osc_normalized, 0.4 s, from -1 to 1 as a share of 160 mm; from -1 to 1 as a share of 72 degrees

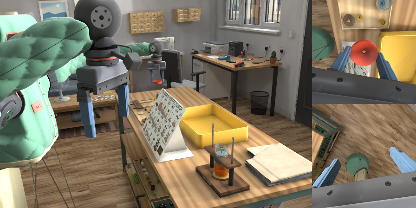R 587 -653 520, 0 0 -100, -43 -90 0, 110. L 664 577 296, 0 0 -100, 100 5 0, 56. Base. Camera 707 -1216 742, -3 95 -32, 100 2 -5

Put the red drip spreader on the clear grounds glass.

[0.001, -0.003, -0.002, 0.000, 0.000, 0.000, -1.00, 0.206, -0.507, 0.162, 0.000, 0.000, 0.000, 0.16, 0.000, 0.000, 0.000]
